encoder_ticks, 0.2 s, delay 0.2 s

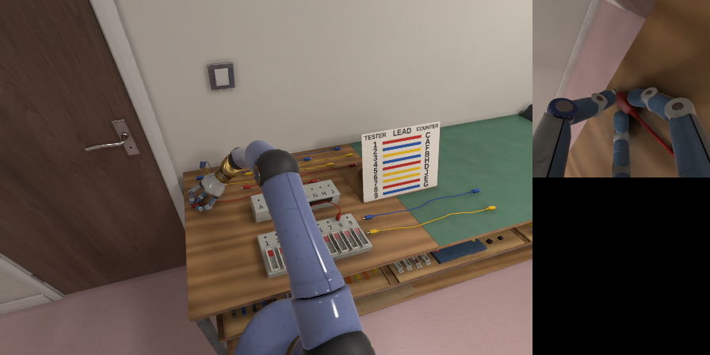R joints -1 62 7 66 48 59 66, 646 232 820, -1 71 -70, 0 -70 -71, 18, tips 0 -16 147, 15 8 146, -15 9 147. Torso joints 480. Base. Head -15 44. Camera 20 130 1509, 70 -19 -69, -26 -97 0
2034,2754,2130,2804,2589,2716,2797,18,0,-16,147,15,8,146,-15,9,147,480,0,0,2048,1876,2548

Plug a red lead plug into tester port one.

2034,2754,2131,2804,2589,2716,2797,8,0,-10,145,9,5,144,-8,5,144,480,0,0,2048,1876,2548
